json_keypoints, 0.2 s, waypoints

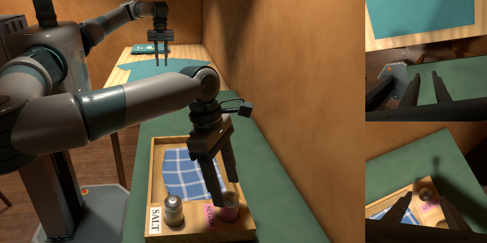R 586 -549 125, 25 -16 -96, -57 -82 -1, 76. L 437 328 169, -2 0 -100, 100 0 -2, 32. Base. Camera 464 -980 556, 5 87 -49, 100 -7 -2
{"right": {"points": [556.4, -529.9, 239.4, 613.3, -509.9, 125.0, 558.9, -589.0, 124.4]}, "left": {"points": [439.3, 327.3, 288.5, 462.7, 327.6, 168.0, 411.1, 327.4, 169.1]}, "base": [0.0, 0.0, 0.000]}

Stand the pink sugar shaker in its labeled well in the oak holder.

{"right": {"points": [534.6, -524.4, 290.4, 590.7, -504.4, 175.6, 536.9, -583.9, 175.7]}, "left": {"points": [439.3, 327.8, 288.3, 462.8, 328.2, 167.8, 411.2, 328.0, 168.8]}, "base": [0.0, -0.3, -0.001]}
